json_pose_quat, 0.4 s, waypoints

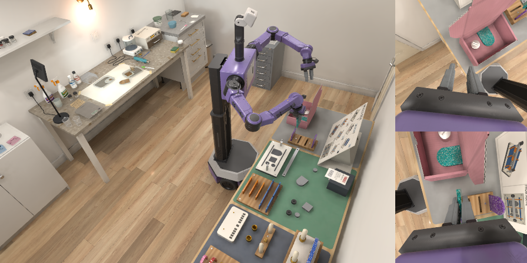R 506 -130 165, 19 27 -94, 97 -19 15, 10. L 518 274 220, 27 -36 -89, -80 -60 0, 30. Base. Camera 520 -1615 1461, -35 63 -70, 92 38 -11
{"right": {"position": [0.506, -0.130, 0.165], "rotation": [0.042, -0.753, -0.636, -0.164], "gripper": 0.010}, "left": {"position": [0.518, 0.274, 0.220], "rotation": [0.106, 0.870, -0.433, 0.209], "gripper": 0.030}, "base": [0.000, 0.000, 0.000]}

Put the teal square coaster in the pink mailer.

{"right": {"position": [0.522, 0.005, 0.146], "rotation": [-0.060, -0.726, -0.640, -0.246], "gripper": 0.000}, "left": {"position": [0.518, 0.275, 0.219]}}
